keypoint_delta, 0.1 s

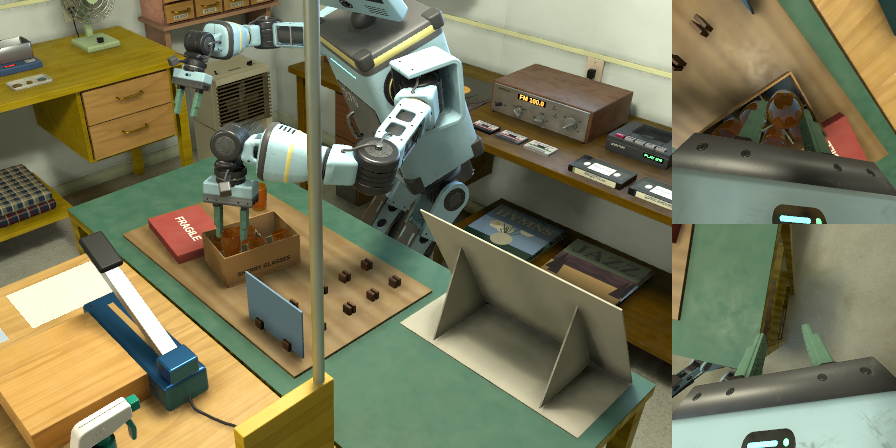R -454 835 1969, -22 87 -45, -90 0 44, 50. L -233 842 1308, -4 99 -16, -97 0 23, 45. Base. Camera 966, 0 53 85, 100 0 0

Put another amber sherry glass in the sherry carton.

R500500500500499499500499499 L500522500508500499493500502 B500500500
